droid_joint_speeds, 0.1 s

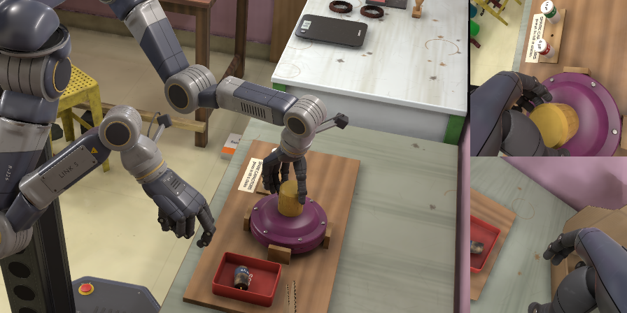R joints 95 32 -90 136 21 -96 29, 366 -276 247, 0 0 -100, 97 -23 0, 60, tips 15 9 124, 23 84 126, 6 84 125, -10 40 66, -21 39 59. L joints -27 52 2 45 -11 -112 150, 539 15 138, 21 -27 -94, 56 -75 34, 68, tips 15 -6 124, 22 -88 125, 4 -89 126, -13 -88 122, -27 -88 109. Torso joints 675. Base. Camera 599 -1160 1123, -13 78 -61, 98 19 4

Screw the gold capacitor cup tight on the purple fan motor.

[0.00, 0.00, 0.00, 0.00, 0.00, 0.00, 0.00, 0.37, 0.000, 0.000, 0.000, 0.000, 0.000, 0.000, 0.000, 0.000, 0.000, 0.000, 0.000, 0.000, 0.000, 0.000, 0.000, 0.00, 0.00, 0.00, 0.00, 0.00, 0.00, 0.00, 0.30, 0.000, 0.000, 0.000, 0.000, 0.000, 0.000, 0.000, 0.000, 0.000, 0.000, 0.000, 0.000, 0.000, 0.000, 0.000, 0.000, 0.000, 0.000, 0.00]
